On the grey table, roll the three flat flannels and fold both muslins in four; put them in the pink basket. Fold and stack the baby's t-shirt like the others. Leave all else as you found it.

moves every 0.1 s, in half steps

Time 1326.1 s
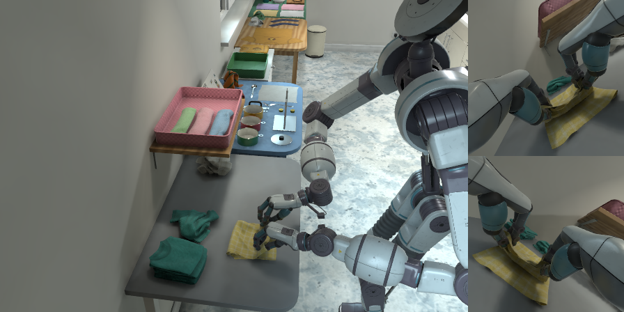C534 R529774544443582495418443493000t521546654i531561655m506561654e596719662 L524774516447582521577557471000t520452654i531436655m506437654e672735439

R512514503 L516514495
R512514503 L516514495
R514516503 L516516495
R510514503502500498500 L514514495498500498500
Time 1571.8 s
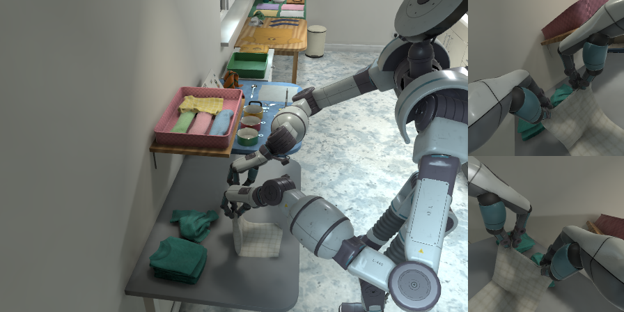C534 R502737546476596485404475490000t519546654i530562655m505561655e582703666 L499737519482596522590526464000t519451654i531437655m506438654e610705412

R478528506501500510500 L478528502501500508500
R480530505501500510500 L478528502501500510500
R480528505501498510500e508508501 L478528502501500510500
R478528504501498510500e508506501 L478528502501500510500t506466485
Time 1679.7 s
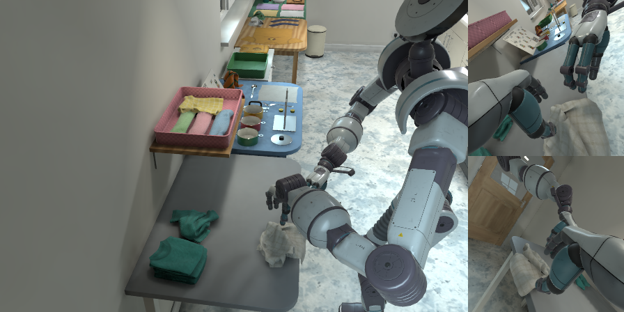C534 R572762555462582458446443438067t522515653i530602655m506602655e658717695 L542756539497600505530505405068t521486653i530398654m505398654e597691409

R512502495496514506500e560530470 L518500473510486505500e589534478
R514504493496514506500e566532465 L522500472511486507500e589530480
R516504493496514504500e571534461 L522500472511486507500e591526482
R516502493498516504500e575532457 L524500470511486507500e593522484
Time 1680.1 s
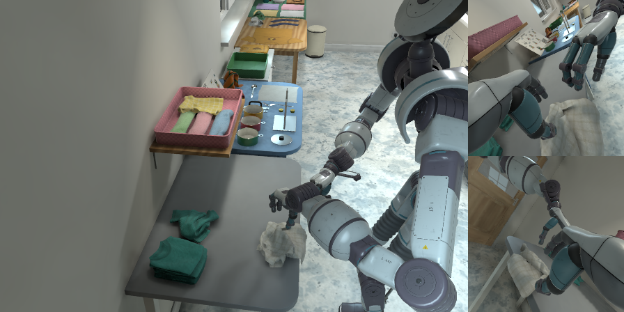C534 R574762554456580459442440445069t522513653i530603655m506603655e670723689 L545756534492599512538514409069t521487653i530397654m505397654e614697405

R516502495498516504500 L522500470513486507500e595520487
R516502493498516506500 L524500472513486509500e597516489
R516504493496518506500 L524500470513484509500e600512491
R518504493496518506500 L526500468513484509500e602508493
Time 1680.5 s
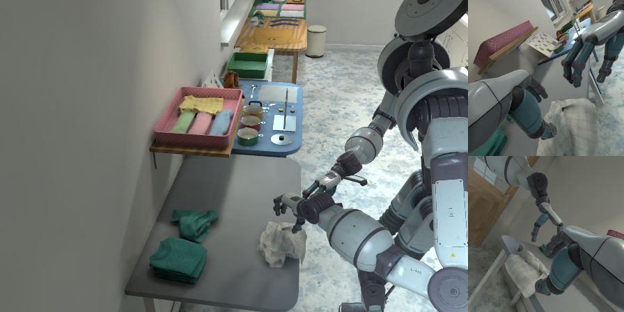C534 R576762553449578463438437453069t522513653i530603655m506603655e686729679 L550755528485597520547525415069t521487653i530397654m505397654e634699402

R520504493496518506500 L528500466513482507500e604506497
R519504491496520506500 L530500466515482509500e608504501
R519504491496522506500 L532500464515480509500e617502506
R521506489496522506500 L536504463517480511500e632508519
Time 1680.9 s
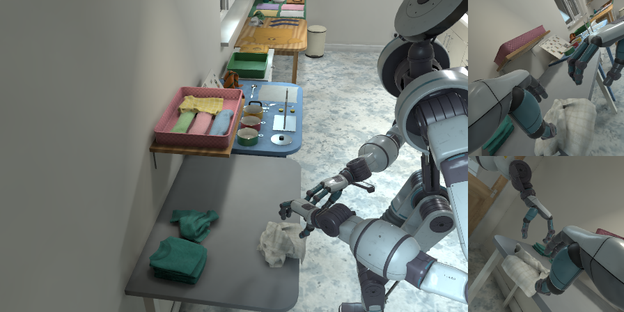C534 R580763551442575468435434463069t522513653i530603655m506603655e706733663 L555755521477593528555536425069t521487653i530397654m505397654e655699401

R519504489497524508500 L539504461519476513500e647512536
R517508491496520506500e607494368 L534510470515480509500e619512534
Re548496441 Le562508522
Re493500509
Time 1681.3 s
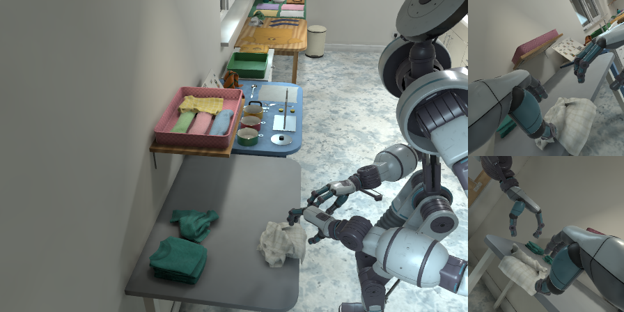C534 R583764550435572473434430473069t522513653i530603655m506603655e725732642 L561755515468588534561547436069t521487653i530397654m505397654e677700406

R492502503502502500500e469504540 L494502504
Re459504549
R502500500e456504553
Re452502555
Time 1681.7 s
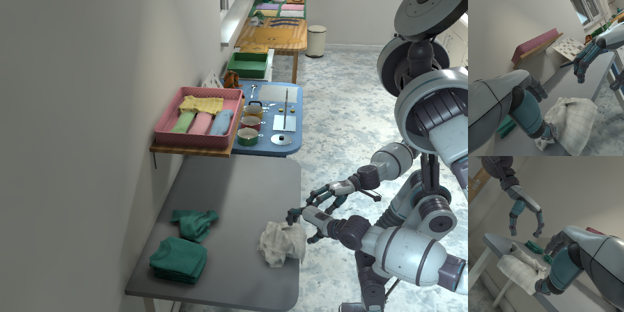C534 R582764550435572474434430473069t522513653i530603655m506603655e718733651 L560755516468589533561546436069t521487653i530397654m505397654e677700406

Re448502556
Re443502552
Re443500552
Re441498550
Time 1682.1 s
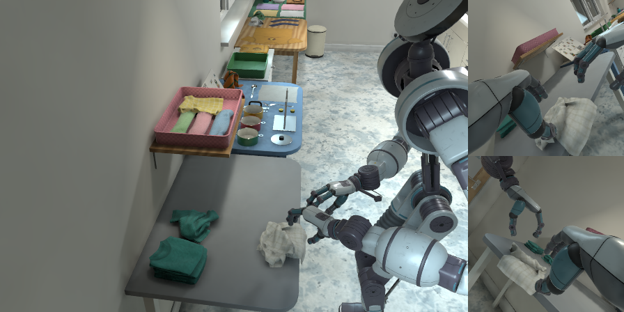C534 R582764550435572474434430473069t522513653i530603655m506603655e707733661 L560755516468589533561546436069t521487653i530397654m505397654e677701406

Re439498546
Re439496544
Re439496542
Re436494538
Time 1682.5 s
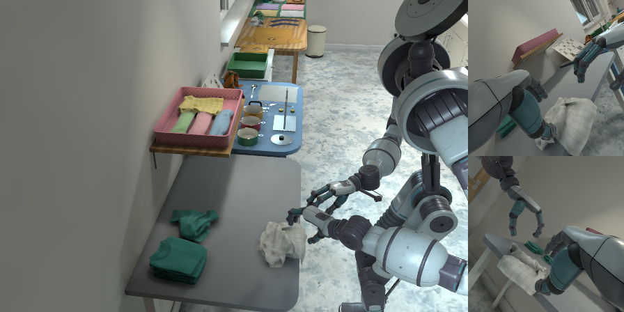C534 R583764550435572474434430473069t522513653i530603655m506603655e695732670 L561755516468589533561546436069t521487653i530397654m505397654e677701406

Re436494536
R498498500e436492532
Re438492530
Re438492526
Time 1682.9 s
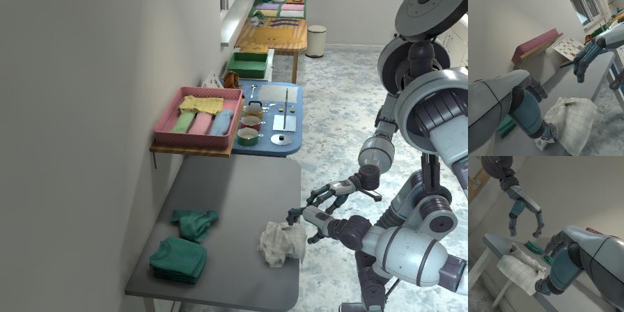C534 R582764550435572474434430473069t522513653i530603655m506603655e682731677 L561755516468589533561546436069t521487653i530397654m505397654e677701406

R502506498500504500500t500496500i500504500m500503500e463500509 L512510495504494506500t500503500i500496500m500496500e541508519
R508512493498510504500t500493500i500507500m500507500e497512484 L529520490509486513500t500507500i500493500m500493500e591514546
R513520489498514506500t500491500i500508500m500508500 L547532487513478517500t500508500i500492500m500491500e619514562
R513522489498514506500t500494500 L551538490513476519500t500506500e608506559
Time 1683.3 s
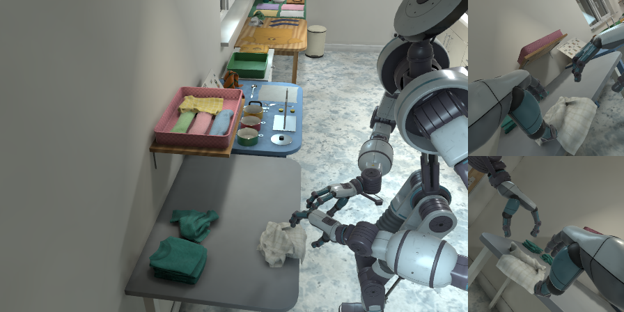C534 R583766549432570477434429477082t521507653i530610655m506610655e679733676 L565759514459584535563554444082t521493653i530390655m505390654e691702413

R507522489498514506500 L548542493511478519500
R503520490498516506500 L542542495511478519500i500499500e560492532
R507526487498516504500 L544546495511478517500e544490521
R507524487500516506500 L546544495511476517500e531492514
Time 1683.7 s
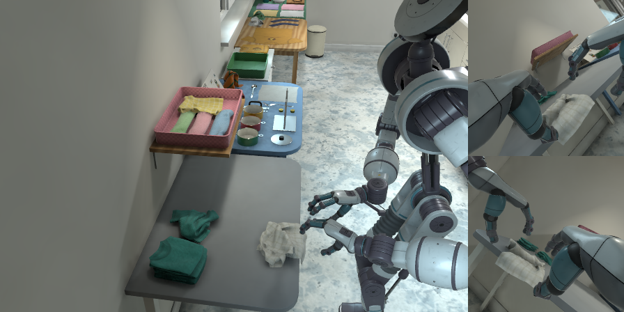C534 R585771548428567484435426485088t521504653i530612655m506612655e684737668 L573767513443575534563566459088t521496653i530388655m505387654e705701420

R509522489500514506500 L548542495511478517500e523500518
R509522489498514506500e502518466 L546542495513478517500e526510526
R505516492498510504500e494514476 L534532498509484513500
R500508496500506502500e495508486
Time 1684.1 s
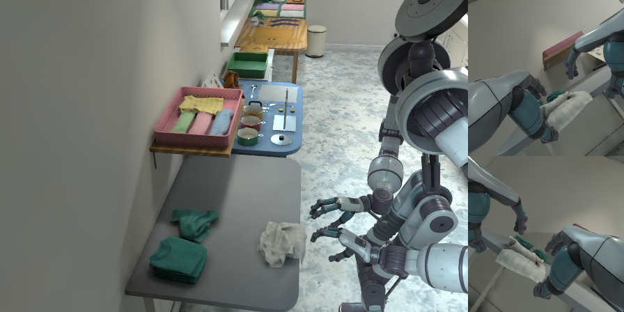C534 R586775546424564490437423492088t521504653i530612655m506612655e685741661 L582774512430565530560576474088t521496653i530388655m505387654e710702424

R498502500e498502496
hold
hold
hold
